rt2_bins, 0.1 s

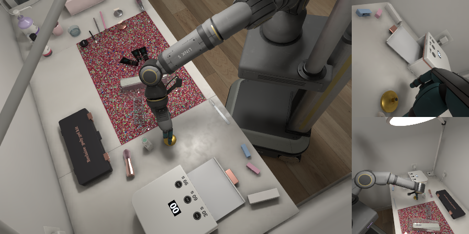R 348 481 815, 13 2 -99, -51 86 -5, 54, tips 13 -7 104, 13 81 106, 5 37 63. Camera 114 765 1602, 25 -38 -89, -94 -30 -14

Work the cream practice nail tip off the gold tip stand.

0 129 127 127 129 137 117 134 128 131 123 128 127 127 128 128 128
